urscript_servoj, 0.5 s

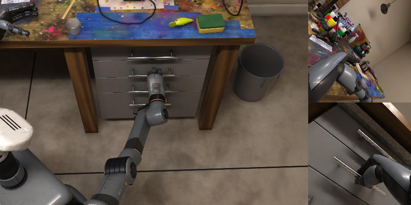R joints 55 -11 -28 16 -7 30 28, 750 151 22, 58 58 -57, 41 40 82, 0, tips 17 39 124, 24 54 125, 6 52 124, -13 53 121. L joints -9 31 59 121 -88 61 -123, 425 425 402, 66 -75 4, -75 -66 -1, 96, tips 17 13 122, 29 -106 124, 6 -107 125, -18 -107 121. Torso joints 281. Camera 11 -481 1354, 41 34 -85, 67 -74 3
servoj([0.9566, -0.1839, -0.4842, 0.2760, -0.1211, 0.5264, 0.4916]) # right
rq_move(255) # right
set_thumb([0.017, 0.039, 0.124]) # right
set_index([0.024, 0.054, 0.125]) # right
set_middle([0.006, 0.052, 0.124]) # right
set_ring([-0.013, 0.053, 0.121]) # right
servoj([-0.1526, 0.5438, 1.0211, 2.1104, -1.5301, 1.0570, -2.1436]) # left
rq_move(0) # left
set_thumb([0.017, 0.013, 0.122]) # left
set_index([0.029, -0.106, 0.124]) # left
set_middle([0.006, -0.107, 0.125]) # left
set_ring([-0.018, -0.107, 0.121]) # left
set_torso([0.281])

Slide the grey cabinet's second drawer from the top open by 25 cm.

servoj([0.7426, -0.0663, -0.5578, 0.6633, -0.1873, 0.3655, 0.5569]) # right
set_thumb([0.020, 0.068, 0.110]) # right
set_index([0.023, 0.035, 0.117]) # right
set_middle([0.006, 0.046, 0.120]) # right
set_ring([-0.013, 0.048, 0.120]) # right
servoj([-0.1540, 0.5434, 1.0241, 2.1176, -1.5289, 1.0576, -2.1399]) # left
